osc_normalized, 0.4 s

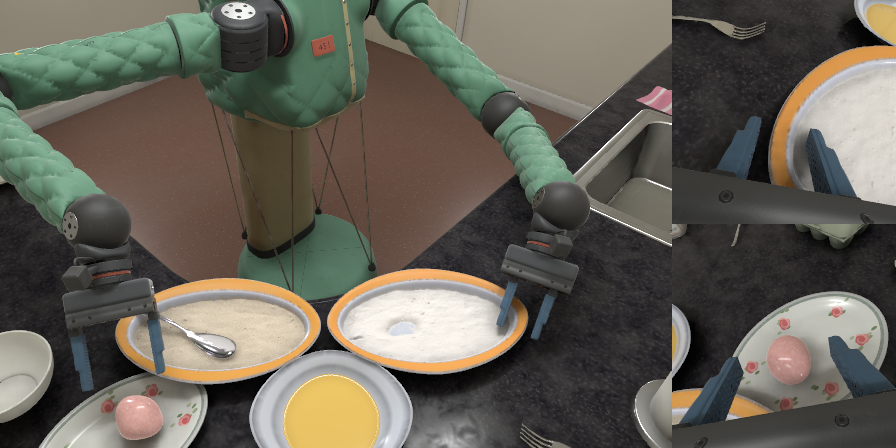R 592 -886 106, 65 -37 -67, -50 -86 0, 84. L 927 -386 39, 20 -74 -64, -97 -26 0, 45. Camera 1101 -1002 756, -52 55 -66, 73 69 0

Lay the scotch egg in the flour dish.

[0.086, -0.033, -0.263, 0.011, 0.010, 0.001, -0.53, -0.002, 0.004, -0.004, 0.000, 0.000, 0.000, 0.24]
